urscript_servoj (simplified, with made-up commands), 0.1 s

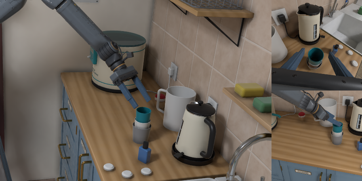R joints -23 39 93 -81 27 -74, 809 203 187, 73 -17 -66, -23 -97 0, 88. Torso joints 701. Camera 1343 -1386 948, -31 87 -39, 92 37 10
servoj([-0.4053, 0.6856, 1.6271, -1.4092, 0.4728, -1.2941])
rq_move(80)
set_torso([0.701])

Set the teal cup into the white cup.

servoj([-0.4302, 0.6047, 1.6849, -1.3515, 0.4963, -1.3395])
rq_move(0)
